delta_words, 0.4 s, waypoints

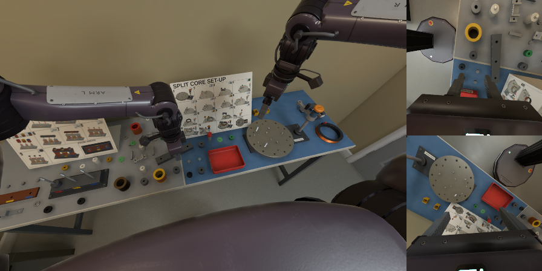R 241 397 408, -1 100 0, -61 0 -79, 110. L -110 546 294, 0 100 0, -34 0 94, 45. Base. Camera 711, 0 82 57, 100 0 0

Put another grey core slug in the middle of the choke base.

R right 0 L right 99 down 100 near 18 ccw 2 B500500500
